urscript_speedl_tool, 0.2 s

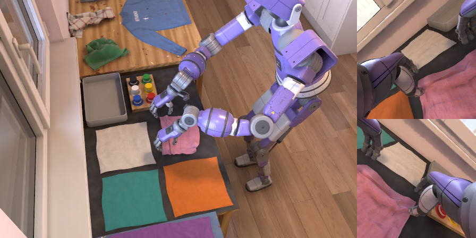R -83 1348 1114, 2 100 0, -97 2 -22, 48, tips 15 15 124, 21 78 125, 4 78 125, -13 78 121. L -58 1348 936, 1 100 0, 99 -1 16, 47, tips 15 -16 124, 21 -78 125, 4 -78 125, -13 -78 122. Base. Camera 1392, 0 78 63, 100 1 0

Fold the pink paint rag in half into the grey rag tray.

speedl(in_tool([-0.004, 0.015, 0.099, 0.00, 0.00, 0.00]), a=5) # right
rq_move(128) # right
set_thumb([0.000, 0.000, 0.000]) # right
set_index([0.000, 0.000, 0.000]) # right
set_middle([0.000, 0.000, 0.000]) # right
set_ring([0.000, 0.000, 0.000]) # right
speedl(in_tool([0.001, -0.015, 0.100, 0.00, 0.00, 0.00]), a=5) # left
rq_move(130) # left
set_thumb([0.000, 0.000, 0.000]) # left
set_index([0.000, 0.000, 0.000]) # left
set_middle([0.000, 0.000, 0.000]) # left
set_ring([0.000, 0.000, 0.000]) # left
set_base([0.000, 0.000, 0.00])
